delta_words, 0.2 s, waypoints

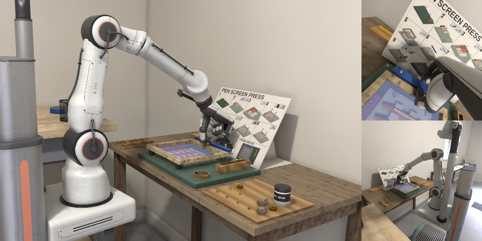R 142 410 1535, -5 100 -1, 83 5 56, 7, tips 25 46 155, 25 85 156, 9 64 89, -14 60 79, -31 59 72. Base. Camera 455, 1 20 98, 100 -3 0

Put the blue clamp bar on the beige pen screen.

R down 1 near 1 close 7t500506498i501493497m500500500r500500500l501499501 B500500500
